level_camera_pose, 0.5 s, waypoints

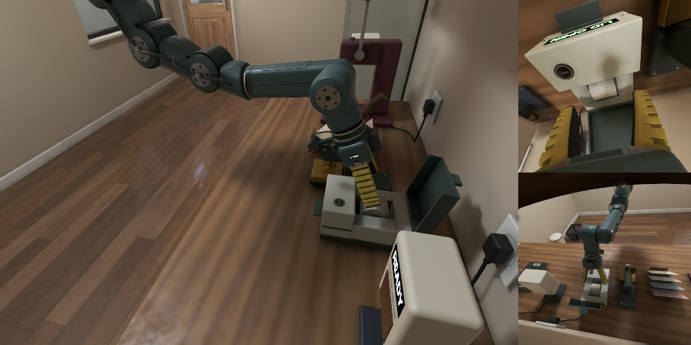R 219 391 454, 42 90 -13, 28 1 96, 82. Base. Camera 514, -4 59 80, 100 6 0
R555598363542590487528501596082 B500500500

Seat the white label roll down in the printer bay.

R540581368542590487528500596092
